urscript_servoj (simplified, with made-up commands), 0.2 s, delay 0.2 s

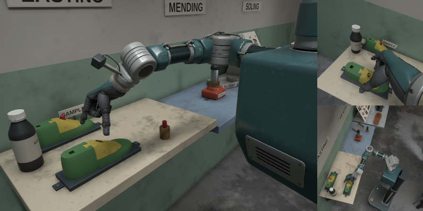R joints 94 -1 -88 99 57 -68 97, 438 299 134, -12 38 -92, 95 30 0, 70, tips 15 -12 123, 15 101 125, 6 44 75, -10 40 69, -21 38 62. Torso joints 700. Base. Camera -136 427 413, 80 -47 -38, -53 -85 -4
servoj([1.6328, -0.0231, -1.5352, 1.7209, 0.9945, -1.1880, 1.6955])
rq_move(69)
set_thumb([0.015, -0.012, 0.123])
set_index([0.015, 0.101, 0.125])
set_middle([0.006, 0.044, 0.075])
set_ring([-0.010, 0.040, 0.069])
set_little([-0.021, 0.038, 0.062])
set_torso([0.700])
set_base([0.000, 0.000, 0.0000])

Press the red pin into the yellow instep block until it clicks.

servoj([1.6251, 0.0038, -1.5317, 1.7477, 0.9865, -1.1866, 1.7082])
rq_move(113)
set_thumb([0.015, 0.004, 0.124])
set_index([0.015, 0.091, 0.125])
set_middle([0.006, 0.044, 0.074])
set_ring([-0.010, 0.041, 0.067])
set_little([-0.021, 0.039, 0.060])
set_base([0.000, 0.000, 0.0001])
